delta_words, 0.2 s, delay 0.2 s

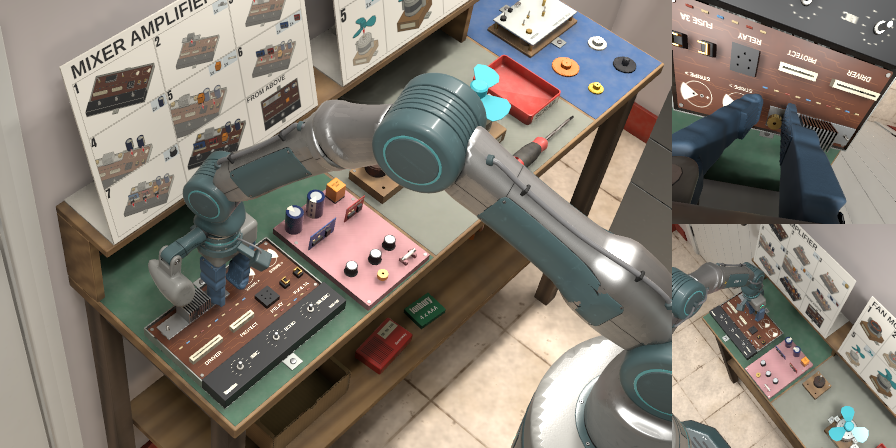R -65 1404 998, 0 100 -1, -69 0 -73, 28. Base. Camera 1429, 6 77 63, 100 -8 0

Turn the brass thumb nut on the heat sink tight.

R left 20 away 17 tipaway 0
